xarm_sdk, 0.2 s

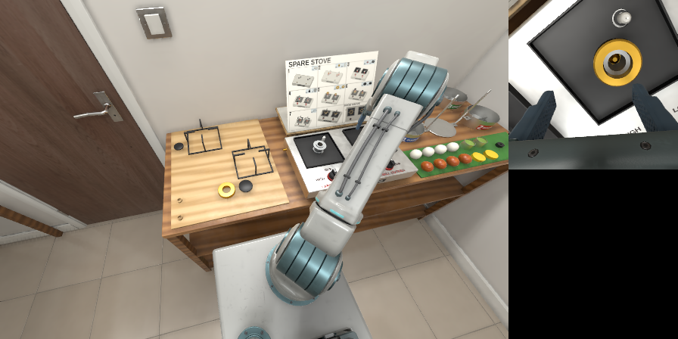R 481 -478 159, 0 0 -100, -52 -85 0, 82. Base. Head -14 54. Camera -5 132 728, 57 -14 -81, -24 -97 0
arm.set_servo_cartesian([480.6, -477.5, 159.1, 179.9, -0.2, -31.7])
arm.set_gripper_position(631)
base.move(0.0, 0.0, 0.0)
head.move(-13.6, 54.3)

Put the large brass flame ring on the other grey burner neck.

arm.set_servo_cartesian([474.8, -420.7, 159.0, 179.9, -0.2, -32.7])
